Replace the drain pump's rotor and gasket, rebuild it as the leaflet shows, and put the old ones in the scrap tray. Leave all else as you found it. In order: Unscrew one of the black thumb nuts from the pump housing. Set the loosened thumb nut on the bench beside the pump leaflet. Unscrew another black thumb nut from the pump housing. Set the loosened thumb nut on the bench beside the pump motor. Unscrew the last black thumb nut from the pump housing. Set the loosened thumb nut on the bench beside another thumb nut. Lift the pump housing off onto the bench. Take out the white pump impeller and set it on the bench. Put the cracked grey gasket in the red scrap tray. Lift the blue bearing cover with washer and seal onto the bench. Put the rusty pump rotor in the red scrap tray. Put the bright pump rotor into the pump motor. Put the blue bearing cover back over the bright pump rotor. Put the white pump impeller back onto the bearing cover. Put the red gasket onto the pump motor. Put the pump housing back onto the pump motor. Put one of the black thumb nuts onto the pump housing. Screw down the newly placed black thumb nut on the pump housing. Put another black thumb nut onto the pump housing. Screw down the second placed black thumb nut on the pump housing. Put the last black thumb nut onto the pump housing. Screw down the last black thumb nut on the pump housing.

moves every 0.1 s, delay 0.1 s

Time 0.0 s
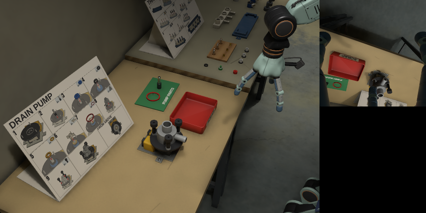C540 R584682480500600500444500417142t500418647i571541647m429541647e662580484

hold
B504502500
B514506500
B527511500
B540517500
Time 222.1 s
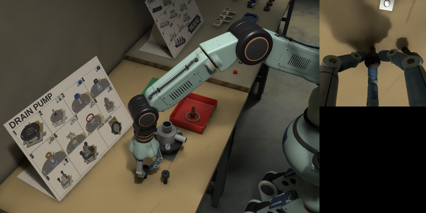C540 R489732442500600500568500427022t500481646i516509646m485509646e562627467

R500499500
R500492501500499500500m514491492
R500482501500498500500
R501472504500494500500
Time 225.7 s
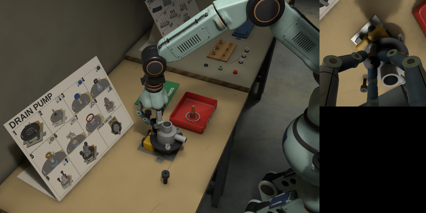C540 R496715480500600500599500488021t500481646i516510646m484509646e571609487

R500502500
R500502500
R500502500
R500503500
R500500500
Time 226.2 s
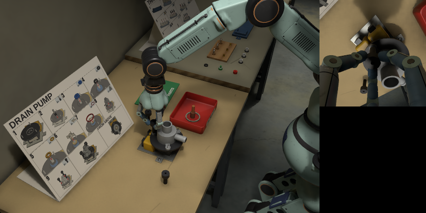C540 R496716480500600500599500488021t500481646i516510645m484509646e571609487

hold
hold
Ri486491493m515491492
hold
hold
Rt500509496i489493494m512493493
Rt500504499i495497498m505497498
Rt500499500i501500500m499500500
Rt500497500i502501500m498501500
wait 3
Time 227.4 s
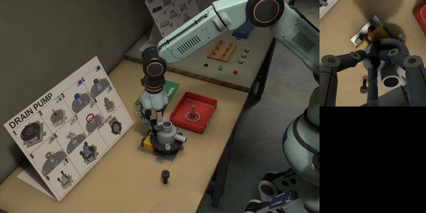C540 R496716480500600500599500488026t500478646i518511646m482510646e571609487

R500495500
R500490500
R500488500
R499489500
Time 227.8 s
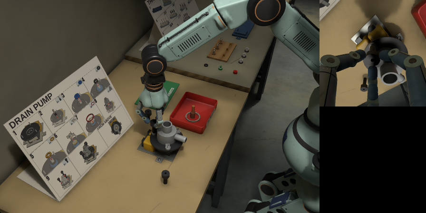C540 R496713480500600500599500488027t500478646i518511646m482510646e572608487

R499493500i501500500m499501500
Rm498501500
Rt500499500
Ri501501501
Rt500504501i497499501m503498501
Rt500505500m503498500
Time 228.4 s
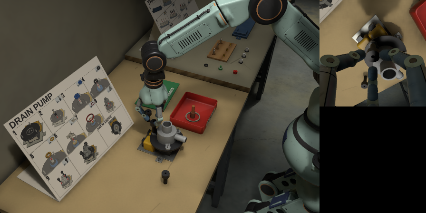C540 R496711480500600500599500488029t500477646i519511646m481511646e573607487

Rt500504498i495497498m505497498
Rt500506500i495497500m504498500
Rt500504500
Rt500503501i497498501m502499501
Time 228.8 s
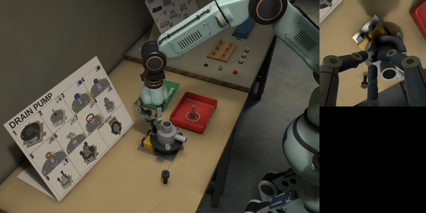C540 R496711480500600500599500488019t500483646i515509646m485509645e573607487

Rt500504500i496498500m504498500
Rt500501500i498499499m502499499
Rt500505498i494496497m506497497
Rt500501499i498499499m501499499
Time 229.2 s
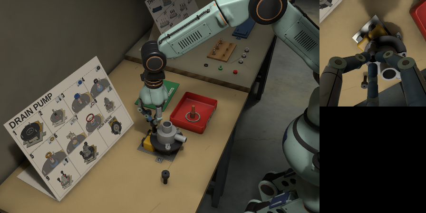C540 R496711480500600500599500488011t500487646i511507647m488507646e573607487

Rt500504499i495497498m504497499
Rt500505498i493496496m507496497
Rt500507497i492495495m508495496
Rt500497501i504502502m498501502
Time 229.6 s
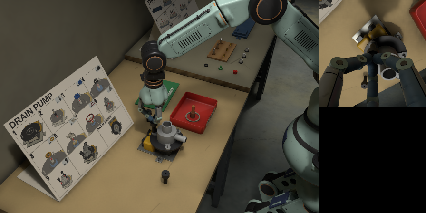C540 R496711480500600500599500488001t500491645i506504644m492504644e573607487

hold
R500506500t500497502
R500513500500503500500
R500511500500521500500
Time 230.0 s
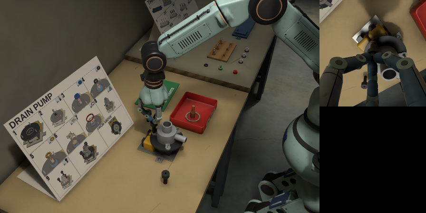C540 R496712480500600500599500489006t500489646i509505646m491505646e572608487

R501511500499542499500m498501501
R501511500499553499500i501500501
R501511500500556499500t500498501
R501511500500557499500i501500502m498501502
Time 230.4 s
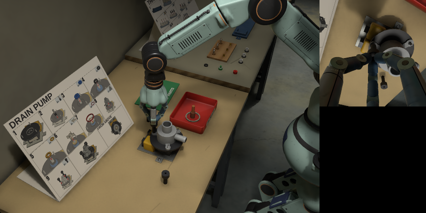C540 R496712480499600500581501441006t500490646i510506646m491505646e572608487

R501511499499556499500t500498502m497501502
R500511499499556499500t500500501i499499500m501500500
R500511500499556499500t500504498i495497497m505497497
R500511499499557499500t500507497i491495495m509495495
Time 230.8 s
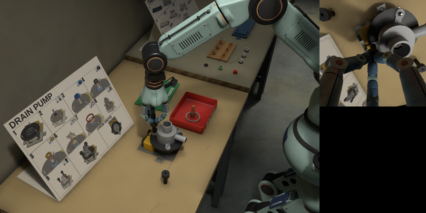C540 R496712481499600500511500401006t500489646i509505646m491505646e572608487

R500511498499556499500
R500510497499556499500t500505498m507496496
R500509497499557500500t500505498
R500509497499557500500
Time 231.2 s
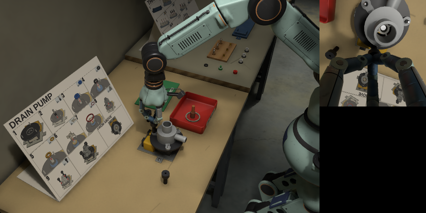C540 R496712481500600500434500425000t500492644i507503644m494503644e572608487

R499509497499556500500
R498509498499556500500
R498509498499556500500
R498509498500556500500
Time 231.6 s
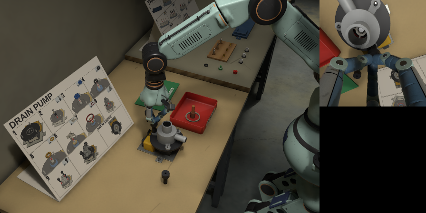C540 R497712481500600500400500499000t500492644i506503644m494503644e572608487

R498509499500557500500
R497509499500556501500
R497509500500556501500
R497509500500557500500
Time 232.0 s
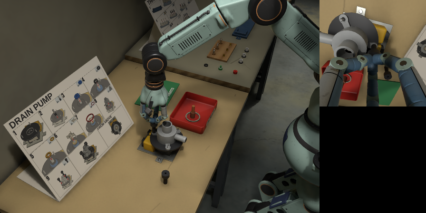C540 R497712480500600500432500573000t500492644i506503644m494503644e572608487

R498509501500557500500
R498509501500556500500
R498509501500556500500
R499509502501556500500
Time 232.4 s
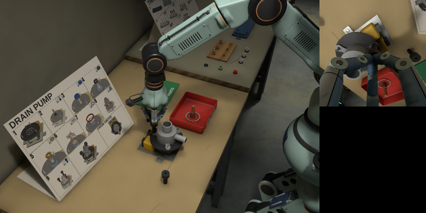C540 R496712480500600499509501600000t500492644i506503644m494503644e572608487

R499509502501556500500
R500509502500557500500
R500509502500554499500
R500502502500535499500
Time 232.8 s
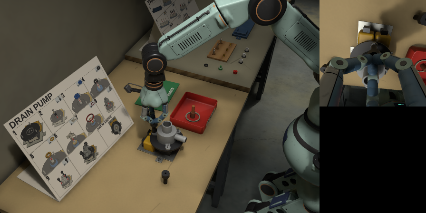C540 R496712480499600499579501561000t500492644i506503644m494503644e572608487

R501495502501514499500
R501494501
Rt500496502i504502502m496503502
R500499500
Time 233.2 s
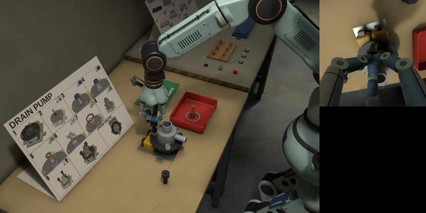C540 R496711480500600500594500533000t500492644i507503644m494503644e573607487

Ri503502502m496502502
hold
hold
R500500500500484500500
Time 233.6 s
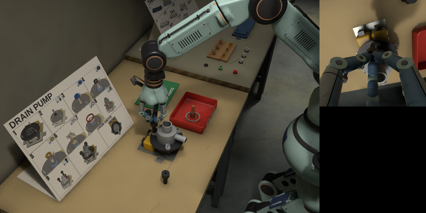C540 R496711480500600500594500533007t500488646i510506646m490506646e573607487

R500500500500460500500
R500500500500445500500
R500500500500441500500
R500501500500441500500
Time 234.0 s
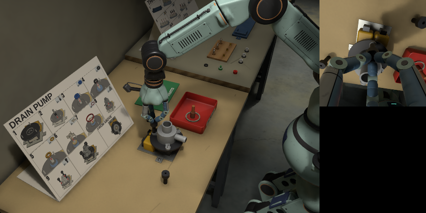C540 R496711480500600500559500581007t500488646i510506647m490506646e573607487

R500501500500440500500
R500500500500440500500
R500500500500440500500
R500500500500441500500
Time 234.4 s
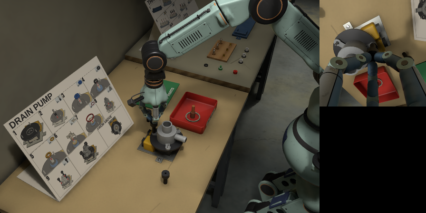C540 R496711480500600500473500596007t500488646i510506647m490506646e573607487

R500500500500441500500
R500500500500440500500
R500501500501440500500
R500501500501440500500
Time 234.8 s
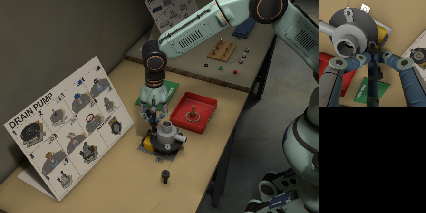C540 R496711480499600500408500540007t500488646i510506647m490506646e573607487

R500500500500440499500
R500500500500441499500
R500500500500441500500
R500500500500439500500
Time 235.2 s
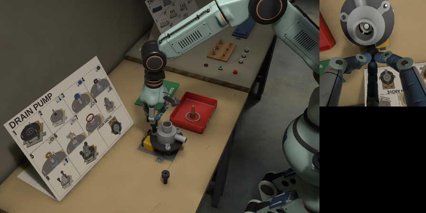C540 R496711480500600500412500453007t500488646i510506647m490506646e573607487

R500500500500440500500
R500501500500441500500
R500501500501441500500
R500500500501440500500
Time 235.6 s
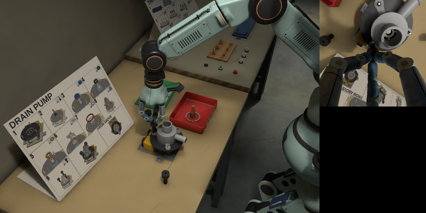C540 R496711480500600499481499402007t500488646i510506647m490506646e573607487

R500500499500440500500
R500500500500440500500
R500500500500440500500
R501500500500441500500
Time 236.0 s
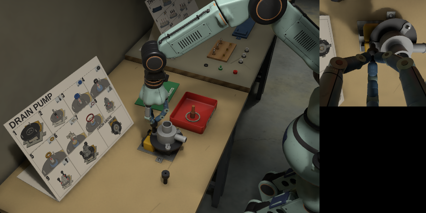C540 R496711480500600500566500425007t500488646i510506647m490506646e573607487

R501501500500441500500
R500505500500455500500
R500511500500480500500
R500511500500511500500
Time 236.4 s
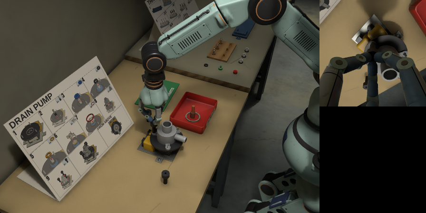C540 R496712480500600500599500487007t500489646i510506646m490506646e572608487

R500511500500539500500
R500511500500555499500t500500501
R500511500500561499500
R500511500500561499500i501500501m500501501
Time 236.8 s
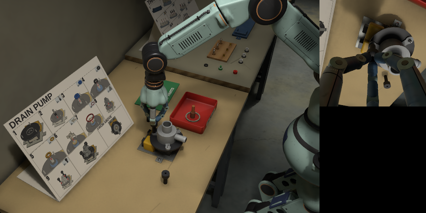C540 R496712480499600500575500434007t500489646i510506646m490506646e572608487

R500511500500561499500t500499501
R500511500499562499500
R501511500499562499500i501500502
R501511500500561499500t500498502m499500502
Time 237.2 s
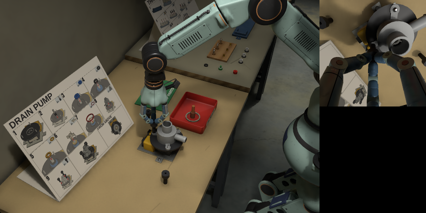C540 R496712480499600500496500400007t500489646i510506646m491506646e572608487

R501511499500561499500
R500511500500561500500
R501512500499561500500
R501512500499561499500t500497501m498500501
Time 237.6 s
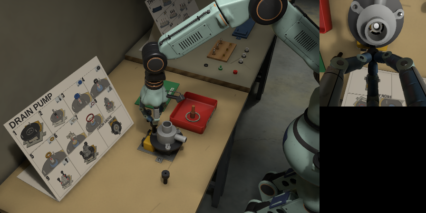C540 R496712480499600500419499441006t500489647i510506647m491506647e572607487

R500512499499561499500
R500512499500561499500m498500501
R501512499500561499500m498501501
R501512499499561500500i502501501
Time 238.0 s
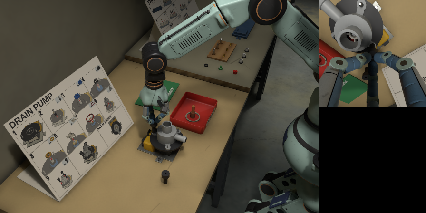C540 R496712480499600500403499526006t500489646i510505647m490505647e572608487

R501512499499562500500
R500512499500562499500m498501501
R500512499500561499500t500497502
R500511499500561500500
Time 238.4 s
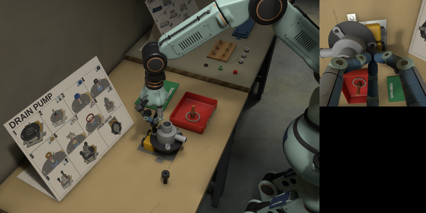C540 R496712480499600500461499592007t500489646i510506646m490506646e572608487

R500511499500561500500t500496502m497501502
R500511500499561499500
R500511500499561499500i502501502
R500511500500562500500
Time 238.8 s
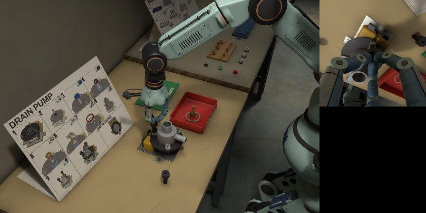C540 R496712480500600500556501583007t500489646i510506646m490506646e572608487

R500511499500562500500t500496502
R500507499500545499500i503501502
R499499500500522499500t500496502
R499496500t500496502i503502502
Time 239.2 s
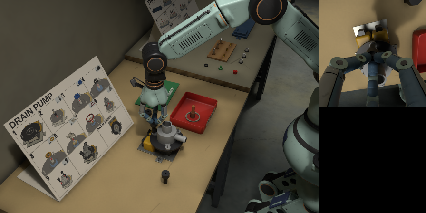C540 R496712480500600500594500535007t500488647i510505647m490505647e572607487

Rt500498501i501501501
R501498500t500502499i499500499m501500499
Rm502499499
Rt500503499i498499499
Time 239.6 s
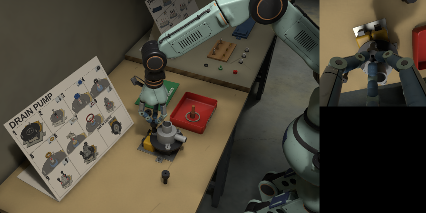C540 R496711480500600500594500533011t500486648i511506648m488507648e573607487

R500501500500485500500t500502499
R500501500500460500500
R500500500500445500500
R500500500500441500500
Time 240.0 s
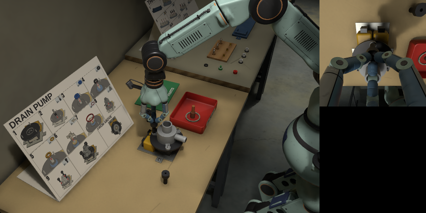C540 R496711480500600500576500566008t500489647i510506647m490506647e573607487

R500500500500440500500
R500501500500440500500
R500501500500440500500
R500500500500440500500
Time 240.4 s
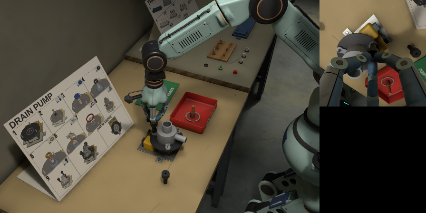C540 R496711480500600500497500600007t500489647i510506647m490506647e573607487

R500500500501439500500
R500500500501439500500
R500501500500440499500
R500500500500440499500
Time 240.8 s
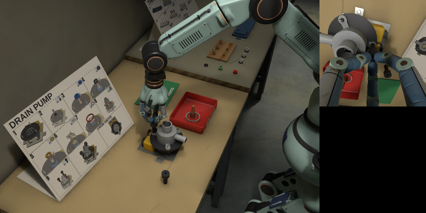C540 R496711480499600500419499559007t500489647i510506647m490506647e573607487

R500500500500440500500
R500500500500440500500
R500501500500440500500
R500501500500440500500
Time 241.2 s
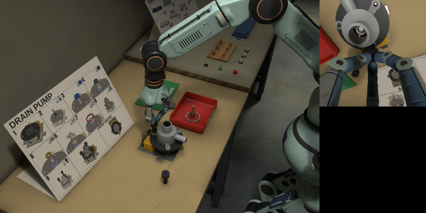C540 R496711480500600500404500474007t500489647i510506647m490506647e573607487

R500500500500441500500
R500500500500441500500
R500500500501440500500
R500500500501440500500
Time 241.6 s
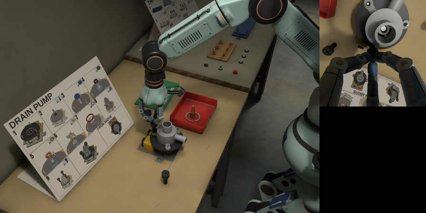C540 R496711480500600499460499408007t500489647i510506647m490506647e573607487

R500500500500440500500
R500501500500440500500
R500501500501441500500
R500500499501440500500
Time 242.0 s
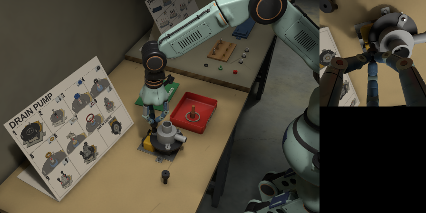C540 R496711480500600500547500412007t500489647i510506647m490506647e573607487

R500500499500440500500
R500500500500440500500
R500505501500456500500
R500511500500480500500
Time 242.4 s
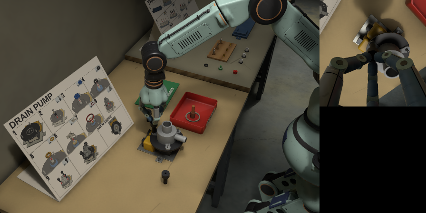C540 R496711480500600500598500478007t500489647i510506647m490506647e573607487

R500512500500511500500
R500512500500539499500
R500512500500555499500i501501500
R500512500500560499500
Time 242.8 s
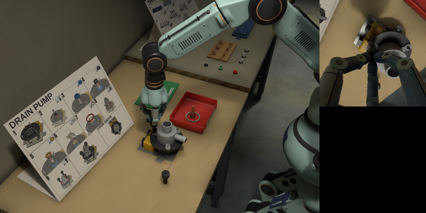C540 R496712480500600500588500453007t500489646i510505646m490505646e572608487

R500511500500562499500t500499501i501501501m500501501
R501511500500561499500m499501501
R501511500500562499500i500501501
R501511500500562499500
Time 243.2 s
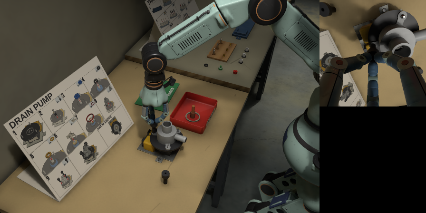C540 R496712480499600500518500402007t500489646i510505646m490506646e572608487

R501511500499561499500
R501511500499561499500
R501511499500562499500m498501501
R501511499500561499500t500498502i501501502
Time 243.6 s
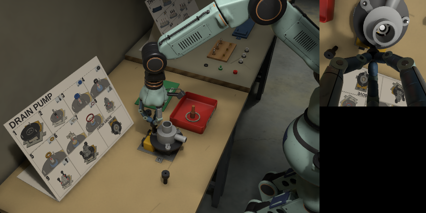C540 R496712481499600500434500425007t500489646i510506646m490506646e572608487

R501511499499561500500t500497502
R500511499499561500500i501501502
R500512499500561499500
R500512499500561499500m499500502
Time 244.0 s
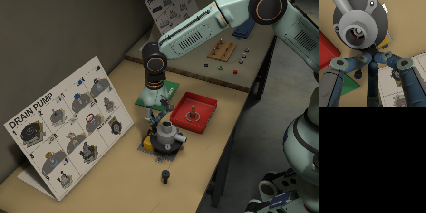C540 R496712480499600500400499504007t500489646i509506646m490506646e572608487

R500512499500561500500t500496502
R500512499500561500500i502501502
R500512499500562500500
R500512499499561500500
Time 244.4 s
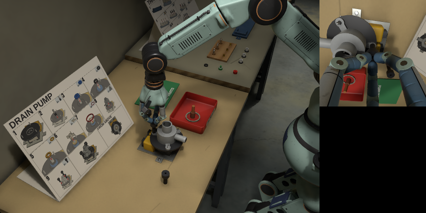C540 R496712480499600500441499581006t500489646i509505647m490505647e572608487

R500512499499561500500t500496502
R500512499500561499500i503502502m498501502
R499512499500562499500
R499512499500561500500m498502501
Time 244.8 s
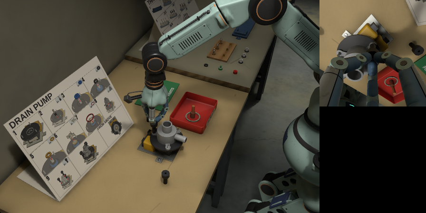C540 R496712480500600500537500593006t500489647i509505647m490505647e572608487

R500512499500561500500
R499512499500561500500i503503501m497502501
R500507500499545499500
R500499500500522499500t500495502
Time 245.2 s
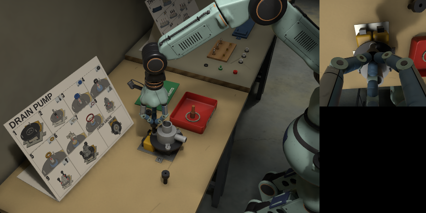C540 R496712480499600500591500542007t500489646i510506646m490506646e572608487

R500496500
Ri501500501m500500501
Rt500502499i499499500m501499500
R500500500t500503498i498498499m502499499
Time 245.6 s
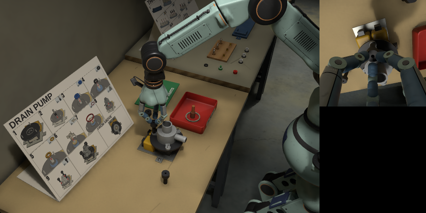C540 R496711480500600500595500533013t500485648i512508648m488507648e573607487

hold
R500500500500485500500t500502499
R500500500500460500500t500501500
R500500500500445500500
R500500500500441500500
